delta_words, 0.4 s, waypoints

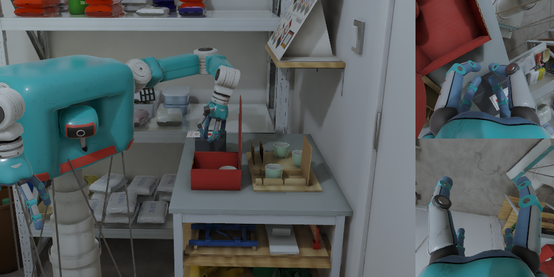R -379 435 850, 0 100 0, 58 0 81, 126, tips 0 -73 123, 72 0 123, 0 72 123, -72 0 123. L 1 503 1549, -30 95 -2, -90 -29 -32, 23, tips 0 18 123, 18 0 123, 0 -18 123, -18 0 123. Base. Camera 608, 0 31 95, 100 0 0

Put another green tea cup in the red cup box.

R right 0 tipaway 0 L right 61 up 7 away 67 tipnear 10 tipleft 19 open 1t500500500i501500500m500499500r500500500
